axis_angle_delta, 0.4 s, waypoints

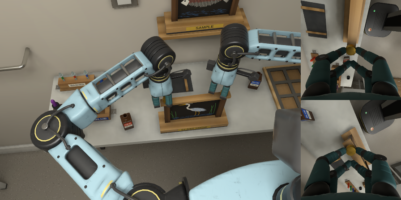R 442 -18 185, 0 0 -100, -87 49 0, 17, tips 18 -17 130, 19 17 131, -19 5 130, -19 -4 130. L 433 173 184, 0 1 -100, -100 -9 0, 17, tips 20 17 130, 19 -17 131, -19 -5 130, -19 5 129. Base. Camera 11 199 894, 51 1 -86, -10 -99 -7

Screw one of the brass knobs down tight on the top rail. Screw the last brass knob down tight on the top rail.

right position: 0.2 0.2 -0.1; rotation: -0.05 -0.02 -1.00 4.0; gripper: 0.3; thumb: 0.1 2.1 -1.0; index: -0.2 -3.4 -2.0; middle: 0.0 -2.9 -2.0; ring: 0.0 2.9 -2.0
left position: 0.2 0.1 0.1; rotation: -0.01 -0.03 -1.00 5.7; gripper: 0.3; thumb: -0.1 -2.0 -1.0; index: -0.1 3.4 -2.0; middle: 0.0 2.8 -2.0; ring: 0.0 -2.7 -1.9
base: 0.0 0.0 0.0
